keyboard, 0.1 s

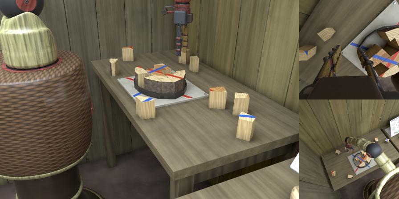R 136 367 1250, -1 100 0, -33 -1 -94, 52. Base. Camera 497, -1 44 90, 100 1 0

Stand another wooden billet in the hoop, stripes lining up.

> d17 w12 q9
